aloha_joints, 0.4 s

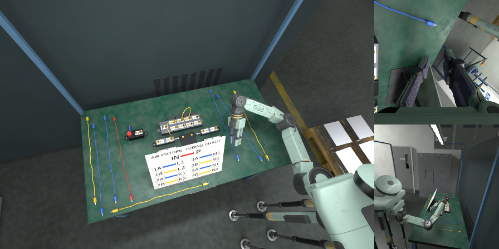R joints 15 86 -67 87 133 -113 -22, 558 269 143, -70 12 -71, -68 -42 60, 27. Torso joints 597. Base. Camera 277 730 1189, 39 -18 -90, -27 -96 8
[0.262, 1.497, -1.173, 1.520, 2.324, -1.968, -0.390, 0.23, 0.597, 0.000, 0.000, 0.000]

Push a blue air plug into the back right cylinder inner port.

[0.271, 1.452, -1.196, 1.598, 2.319, -2.036, -0.650, 0.23, 0.597, 0.000, 0.000, 0.000]
